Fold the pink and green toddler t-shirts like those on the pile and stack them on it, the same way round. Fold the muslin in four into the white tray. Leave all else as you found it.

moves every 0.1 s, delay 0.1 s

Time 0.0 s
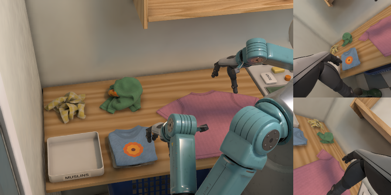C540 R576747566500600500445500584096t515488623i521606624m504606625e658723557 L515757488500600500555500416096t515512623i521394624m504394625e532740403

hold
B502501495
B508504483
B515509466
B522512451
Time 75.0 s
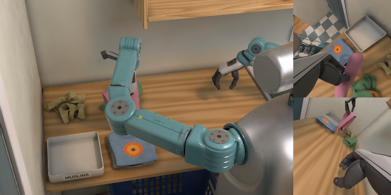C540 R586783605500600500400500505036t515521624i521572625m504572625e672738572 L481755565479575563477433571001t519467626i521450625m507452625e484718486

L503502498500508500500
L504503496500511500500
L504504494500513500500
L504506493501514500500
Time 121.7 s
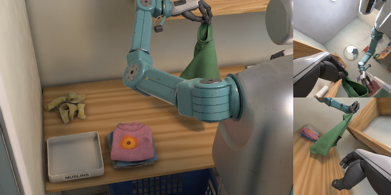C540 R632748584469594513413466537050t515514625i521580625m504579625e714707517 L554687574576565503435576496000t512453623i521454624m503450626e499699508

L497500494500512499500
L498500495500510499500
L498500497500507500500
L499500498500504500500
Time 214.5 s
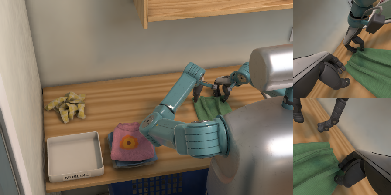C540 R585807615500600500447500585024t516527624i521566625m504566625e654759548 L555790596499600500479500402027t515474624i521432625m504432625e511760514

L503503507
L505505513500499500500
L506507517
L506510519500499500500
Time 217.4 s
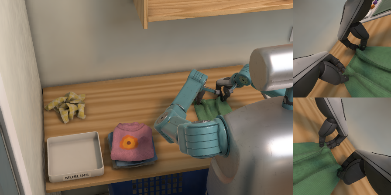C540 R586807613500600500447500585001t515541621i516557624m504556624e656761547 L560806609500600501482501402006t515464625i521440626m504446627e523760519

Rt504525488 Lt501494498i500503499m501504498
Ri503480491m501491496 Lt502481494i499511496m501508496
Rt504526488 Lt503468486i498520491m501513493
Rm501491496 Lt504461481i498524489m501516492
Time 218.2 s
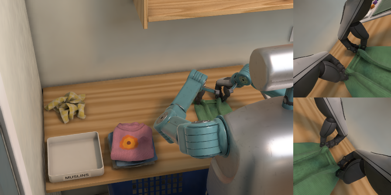C540 R586807613500600500447500585001t518539623i527554625m504556625e656761547 L560806608500600501482501402000t515461626i521444626m506448627e523760519

R502487497t502529486m500488495 L500489497e494496501
R502481495500499500500t502529486i495480491 L500482495e492494501
R502478494500498500500i499479490 L501479494e492495500
R502478493i499478490m501489495 L501479493
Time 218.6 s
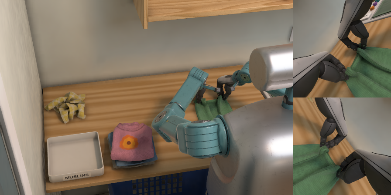C540 R587802612500600500446500584001t515539623i520555625m503555625e658760547 L560802607499600500483500402000t516461626i522444626m506448627e521759520

R502480491t504530485 L502480492500501500500
R502481490500499500500 L502480490
R502483490m502488494 L501482490500501500500
R502486491 L501486491
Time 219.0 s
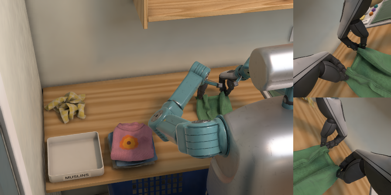C540 R588793608500600500444500583001t515539623i521555625m503554625e661759548 L561793603499600500482500402000t516461626i522444626m506448627e518758519

R501491494t504531485 L501492494
L500497497
R501500500
Ri498478489
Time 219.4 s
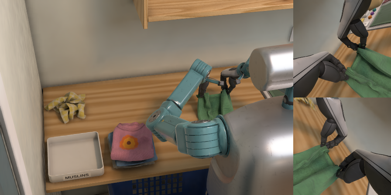C540 R589789605500600500444500583000t516539623i521555626m504554625e663758548 L561789601500600500481500402000t516461626i522444626m506448627e517758519

hold
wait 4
R501498499 L500497498
R501494496500499500500 L500494496
R503488493501499501500 L500488492501501500500
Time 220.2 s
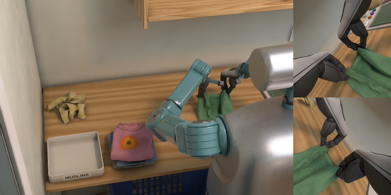C540 R589789605500600500444500583000t516539624i523555626m504555625e663758548 L561789600500600500481500402000t516461626i522444626m506448627e516758519

R504483489501499501500 L500483488
R505481484501499501500e513497501 L501480483502501499500
R506480481502498501500 L501480480
R507483479502498501500 L502483478502501500500
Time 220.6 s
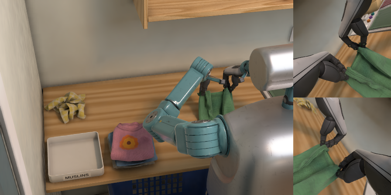C540 R590782601498600502443498582000t516539624i523555626m504555625e667758549 L562782596500600502480502402000t516461626i522444626m506448627e513758517

R507487477502498501500 L502487476502501500500
R507491475 L503492474502501500500
R507494473501499501500 L503495473501501500500
R507496471501498501500 L504497471501502499500
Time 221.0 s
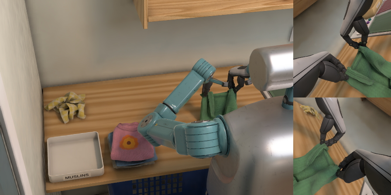C540 R593776591496600505441494580000t516539624i523555626m504555625e672759547 L563776586501600506479506402000t516461626i522444626m506448627e509760514

R507498470501498501500 L504497470501502499500
R506499470501498501500 L505499469501502500500e490505488
R507501471501498501500 L504501470501502500500
R507505471501498501500 L505505471502502500500
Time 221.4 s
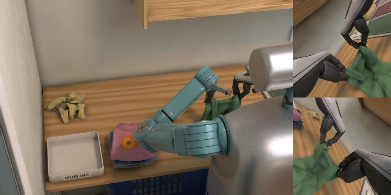C540 R596775579494600507439491579000t517539624i523555626m504555625e678762544 L565775573502600508476508403000t516461626i522444626m506448627e505763508

R506509471501499501500 L505508471502501500500
R506512472501499501500 L505511472502501500500
R506514473502498501500 L504514473502502499500
R505515474502498501500 L504516474
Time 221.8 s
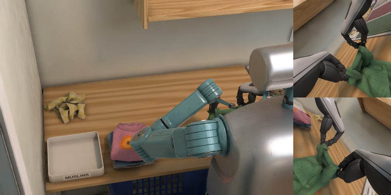C540 R598778566492599509438488577000t517539624i523555626m504555625e683766538 L568778561502599511474512404000t516461626i522444626m506448627e503767502

R505516476501498501500 L504517475501502500500
R504518478501498501500 L504518477501502500500
R504520479 L504520479501502500500
R504522480501499500500 L503522480501501500500
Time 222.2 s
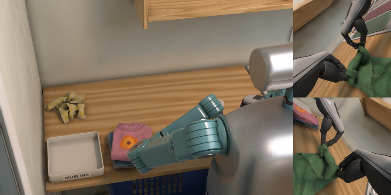C540 R600785556490599511436485575000t517539624i523555626m504555626e688770531 L570784550504599514472514405000t516461626i522444626m506448627e500771493

R504523481501498501500 L503524481502501500500
R504522484e514503484 L503522484
R503520487501499500500 L502519488501501500500
R502515492501499500500 L501515492
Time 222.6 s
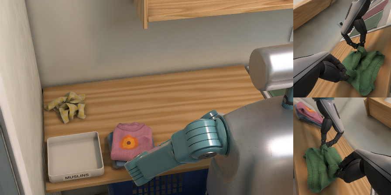C540 R602794548488599512435483574000t517539624i523555626m504555626e693773523 L571793542504599516471516406000t516461626i522444626m506448627e499775483

R501509496 L500510496500501500500
R501505499 L500505498
hold
hold
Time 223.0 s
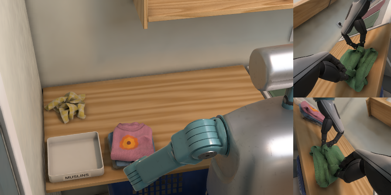C540 R602798546488598513434482573000t517540624i523555626m504555626e695774520 L572797540505599516470517406000t516461626i522444626m506448627e498776479

hold
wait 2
R498501500498497498500t502528486i497480490m500489494 L501501501497503501500t503465483i497520490m499514492
R497501499496494495500t500514494i498492495m500498497 L503502501494507502500t501482492i498509496m499503496
R497502499495492494500t499495499i499506499m500509499 L503502501493508503500t499504498i498494499m498490498
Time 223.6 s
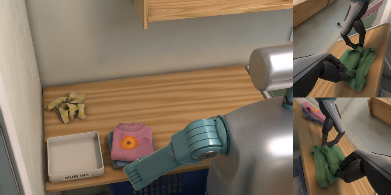C540 R602798545490599511432485572001t516540623i521556626m504555625e695774520 L572798539505599513467514407000t517461626i525445625m505447627e498775480

R497502498495491495500t499486501i500512500m500513500 L503502499494508503500t499513499i498488500m499486499
R497501497496491497500t499484502i500512501m500512501 L504501498495509502500t499516499i498488500m499486499
R497501496497490497500i500508501m500506501 L505501497496510502500t499511500m500492500
R498501496498489497500t500496500i500502500 L505502497497511502500t500504500i499497500m500498500e496492509
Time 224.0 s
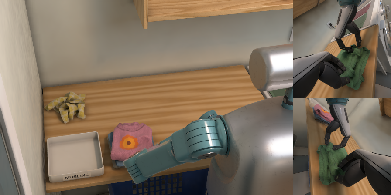C540 R601799544495600503422494563026t515527624i521568626m504568625e693771525 L573798539502600504455505411025t515473624i521433625m504433625e498773485

R498501495498489498500t500500499 L504502496498511501500i501500500
R499502494498490498500t500501500i500499500 L504501495498510501500t500499500i501501500
R499502493498491498500 L504501494497510501500i500501500
R500501493499493499500 L504501493498507501500
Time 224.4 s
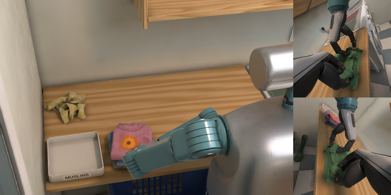C540 R601799541499600500413499550028t515525624i521568626m504568625e693769528 L575799537500600501441501419028t515475624i521432625m504432625e496770488

R501501491500495500500 L503501491499505500500
R502501486500494500500 L504501486500506500500
R502501483500492500500 L504501484500508500500
R502497488500492500500 L503497488500508500500
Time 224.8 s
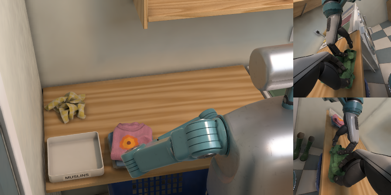C540 R601800537500600500409500541028t515526624i521568626m504568625e694768528 L577800532499600500434499425027t515474624i521432625m504432625e496770488

R502491494500493500500 L501491495500506500500
R501482502 L498482502
R501476508499501499500 L496475507499499500500
R500478511499506499500 L495479510499495500500
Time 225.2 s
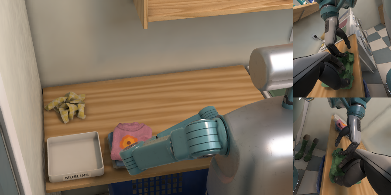C540 R602794535500600500406500534028t515526624i521568626m504568625e695766530 L577794530499600500429500430027t515474624i521432625m504432625e494768489

R500486513499509499500 L495486511499491501500
R500490514499511499500 L495490512498489501500
R499492516499512498500 L495491515498488501500
R499493518499512498500 L494493517499488501500
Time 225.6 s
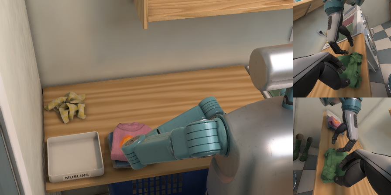C540 R602788541501600498412502547028t515526624i521568626m504568625e692764534 L575788535499600497438497421027t515474624i521432625m504432625e496766494

R498493520499511498500 L493494518499489501500
R498494522499511498500 L493494520498489501500
R498495523499511499500 L493495522498489501500
R498496525499511499500 L492496524499489502500
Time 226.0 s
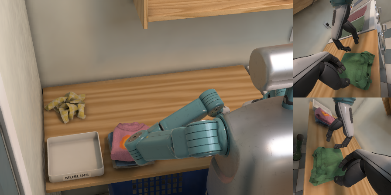C540 R601785549504600496421505561028t515526624i521568626m504568625e687764538 L572785543498600494453494412027t515474624i521432625m504432625e499765499

R497497527499511498500e490494510 L492497525499489502500
R497498527499511498500e489494510 L492498525499489501500
R496499525500509499500 L492499524499491501500
R497500519500507499500 L494499518499493501500
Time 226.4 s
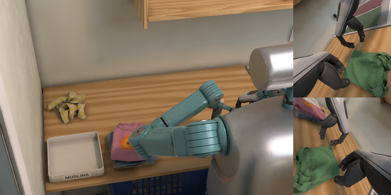C540 R600784560505600493432508573028t515526624i521568626m504568625e682762541 L568784554497600492467491406027t515474624i521432625m504432625e502764504

R499500512500504499500 L496499512500496500500
R500499505
hold
R500500500 L500500500
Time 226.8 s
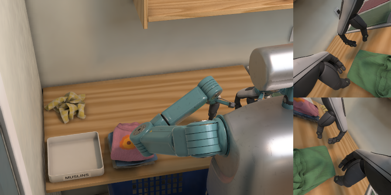C540 R599784565506600493436509576028t515526624i521568626m504568625e680761543 L567784558497600491472491404027t515474624i521432625m504432625e503763506

hold
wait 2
R499500499500498501500t500496500i500504500m500504500 L501501501500501500500
R499500497500494501500 L501502502501504500500
R498501495501489501500t500496500 L502503504501508499500
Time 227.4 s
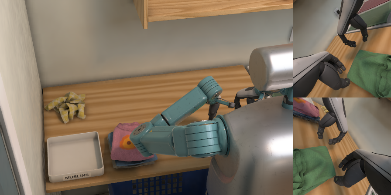C540 R599784565505600493434508574031t515524625i521570626m504571626e680761543 L567784558497600492471491405027t515474624i521432625m504432625e503763506

R496502493502485502500 L502505505502511499500
R495503491501483502500i500501500 L503507506502512499500
R495504491501482502500 L503508506502513499500
R494505491501481503500 L503509505502513498500
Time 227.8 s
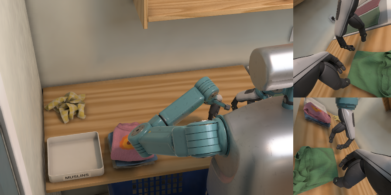C540 R597785562504600496419505558036t515521624i521572626m504572626e683761542 L568787561497600495456494411027t515474624i521432625m504432625e501763505

R494506491501481503500 L504510505503513498500
R493507491502482502500 L505510504503513498500
R493507490502482502500 L504510504502513499500
R492507489501482502500 L504511503501514499500
